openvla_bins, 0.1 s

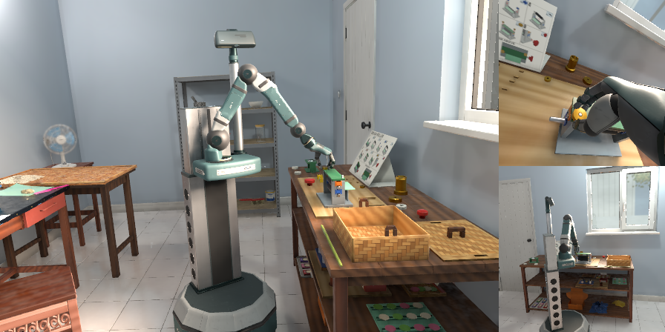R 379 2 1816, 17 88 44, 93 1 -38, 19, tips 9 29 124, 25 60 125, 6 66 125. Base. Camera 543, -5 -98 -20

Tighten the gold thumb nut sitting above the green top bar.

128 128 128 128 128 128 42 124 121 129 129 131 129 128 132 129 128 128 128
